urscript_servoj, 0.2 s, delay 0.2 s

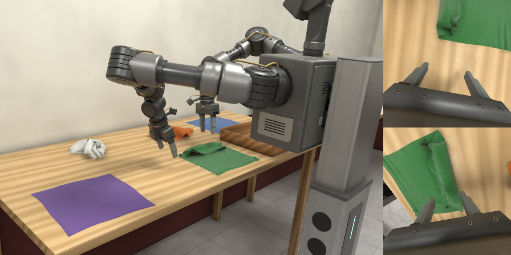R joints 109 1 -127 88 -53 30 -86, 514 -57 897, -17 2 -99, 98 -12 -17, 60. L joints 98 41 -118 109 -45 8 60, 497 194 860, 0 -39 -92, -99 11 -5, 87. Torso joints 705. Base. Camera -481 1079 1346, 67 -69 -28, -70 -71 7
servoj([1.8972, 0.0223, -2.2212, 1.5306, -0.9248, 0.5171, -1.5052]) # right
rq_move(117) # right
servoj([1.7048, 0.7075, -2.0553, 1.8943, -0.7918, 0.1321, 1.0546]) # left
rq_move(53) # left
set_torso([0.705])
set_base([0.000, 0.000, 0.0000])

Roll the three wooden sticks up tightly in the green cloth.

servoj([1.8934, -0.0162, -2.2499, 1.4646, -0.9233, 0.5921, -1.6090]) # right
servoj([1.6823, 0.7290, -2.0424, 1.8703, -0.7828, 0.1644, 1.1042]) # left
rq_move(46) # left
set_base([0.000, 0.000, 0.0005])
